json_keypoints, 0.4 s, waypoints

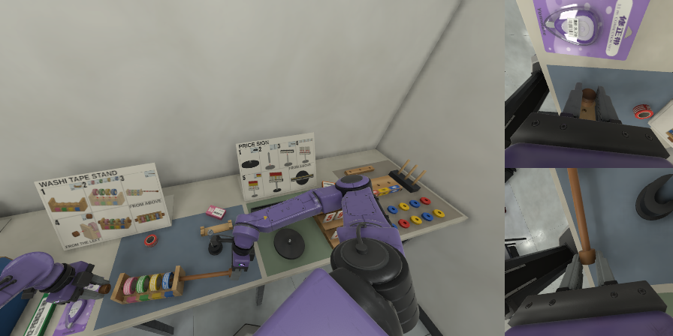R 318 -128 859, -9 35 -93, 83 -49 -26, 26. L 543 252 858, -14 -22 -97, 86 -51 0, 27. Base. Head -38 42. Camera 116 -51 1538, 59 -45 -67, -61 -79 0
{"right": {"points": [328.7, -170.2, 970.8, 298.7, -117.0, 864.9, 337.3, -139.9, 852.7]}, "left": {"points": [559.9, 278.8, 974.1, 563.7, 240.1, 858.2, 523.3, 263.9, 858.4]}, "base": [0.0, 0.0, 0.000], "head": [-0.655, 0.735]}

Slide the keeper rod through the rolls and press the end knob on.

{"right": {"points": [366.3, -107.2, 971.5, 341.0, -55.8, 864.5, 371.7, -73.9, 854.9]}, "left": {"points": [559.8, 279.2, 974.5, 559.5, 243.1, 858.7, 527.9, 261.7, 858.7]}, "head": [-0.653, 0.735]}
